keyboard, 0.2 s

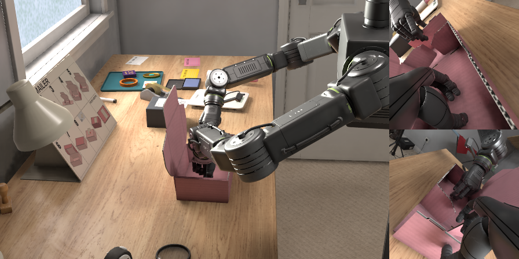R 44 787 1577, -3 99 -14, -21 -15 -97, 27, tips 14 11 91, 13 66 92, 5 37 62, -9 33 55, -18 33 50. L 22 823 1387, 0 99 -11, 3 -11 -99, 29, tips 12 -19 104, 20 -60 105, 5 -60 105, -8 -34 56, -18 -33 50. Base. Camera 1590, -1 43 90, 100 2 0

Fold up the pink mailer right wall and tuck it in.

R> d2 w9 i2 x1 L> z8
